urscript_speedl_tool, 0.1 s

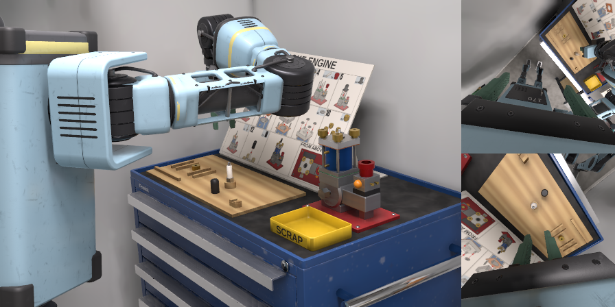R -39 413 1593, 1 100 0, -99 1 -11, 26. L -305 80 1588, 0 100 0, 93 0 -38, 110. Base. Camera 558, -2 29 96, 100 6 0

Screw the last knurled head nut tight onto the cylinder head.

speedl(in_tool([-0.163, 0.101, 0.126, -0.01, -0.05, -0.85]), a=5) # right
rq_move(187) # right
speedl(in_tool([0.000, 0.000, 0.000, 0.00, 0.00, 0.00]), a=5) # left
rq_move(0) # left
set_base([0.000, 0.000, 0.00])
